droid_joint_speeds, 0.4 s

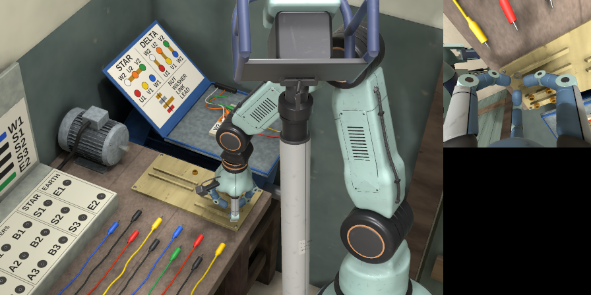R joints -36 5 133 -12 32 63, 253 196 41, 1 1 -100, 95 -31 0, 23, tips 0 -20 133, 17 10 132, -17 10 132. Torso joints 166. Base. Camera -847 685 1344, 68 -28 -67, -37 -93 2

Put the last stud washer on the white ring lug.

[0.00, 0.03, 0.01, -0.01, -0.03, 0.01, 0.84, 0.000, 0.000, 0.000, 0.000, 0.000, 0.000, 0.000, 0.000, 0.000, 0.000, 0.000, 0.000, 0.000]
